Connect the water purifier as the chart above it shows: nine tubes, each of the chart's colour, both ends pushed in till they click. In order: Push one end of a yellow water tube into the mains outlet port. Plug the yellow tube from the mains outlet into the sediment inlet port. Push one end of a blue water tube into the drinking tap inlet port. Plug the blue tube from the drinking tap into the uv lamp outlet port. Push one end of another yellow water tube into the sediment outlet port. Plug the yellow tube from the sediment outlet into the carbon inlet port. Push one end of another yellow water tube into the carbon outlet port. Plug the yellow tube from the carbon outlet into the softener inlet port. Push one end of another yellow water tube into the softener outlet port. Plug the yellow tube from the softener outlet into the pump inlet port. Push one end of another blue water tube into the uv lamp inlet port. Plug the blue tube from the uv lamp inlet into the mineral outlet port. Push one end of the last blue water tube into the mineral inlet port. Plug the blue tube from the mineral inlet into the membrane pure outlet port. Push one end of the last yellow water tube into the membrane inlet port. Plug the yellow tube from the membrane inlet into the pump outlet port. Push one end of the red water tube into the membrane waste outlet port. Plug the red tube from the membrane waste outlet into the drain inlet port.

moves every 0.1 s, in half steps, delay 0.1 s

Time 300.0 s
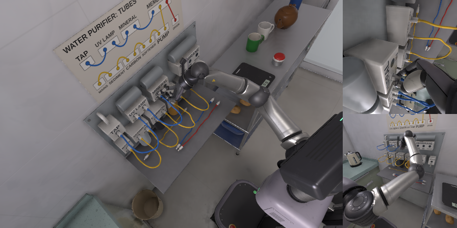C558 R460659370401498488499599489000t510532602i513551607m506537553r491537547e566675367

Rt507527486i508462478m500501499r500500499
Rt507529485i508461477
Rt507530484i509460476
Rt507531483
R504498495
R502498494t507528486i508464479m500499501r500499501
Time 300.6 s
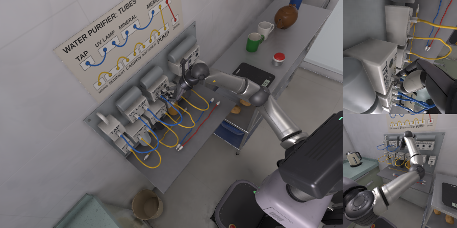C558 R461659370401498488499599489000t510531603i513550607m506538552r491537546e567675367

R500498496t505514495i504479491m500498503r501499504
Rt503498500i500499497m499499507r501499505
Rt503492501i500507498m499499508r501497506
R518498499t503491501i500508498r500498507
R550498506t502492501i500507499m500500504r500499506
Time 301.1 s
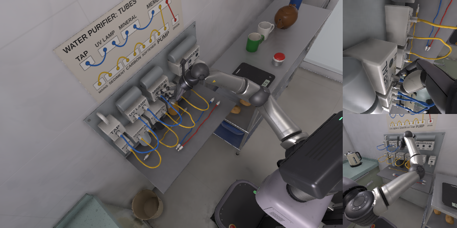C558 R461659369401498488499599489006t512526604i513553605m505536560r492534552e567675367

R585500505502500501500t500497501i499503501r499501505
R615500500504498500500r500501501
R631504483511494500500i500499501r500500499
R636510466517488501500t500501500r500500498e636516518
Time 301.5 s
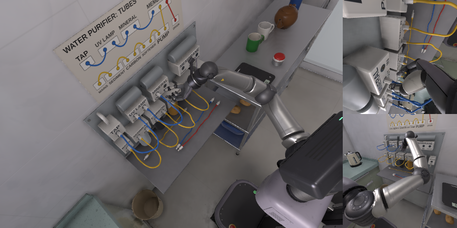C558 R474659371401498488499600491014t513521605i512558606m505536562r492534557e581678372

R633516447525482502500
R624522432532478502500
R611530427538474503500e625502487
R595536427542472504500
